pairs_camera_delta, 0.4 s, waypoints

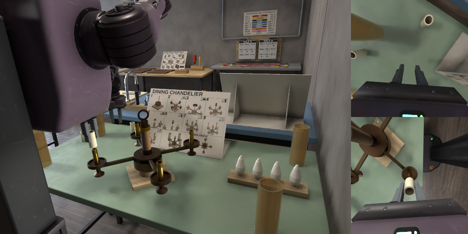R -293 68 822, 7 94 34, -39 34 -86, 26. L -307 19 1233, 5 94 34, 100 -3 -8, 29. Base. Camera 1308, -5 -94 -33

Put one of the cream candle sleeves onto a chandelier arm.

R: position x=+2 y=+8 z=+2 grip=-8 | L: position x=+0 y=+0 z=+0 | base forward=+0 left=+0 turn_left=+0.0
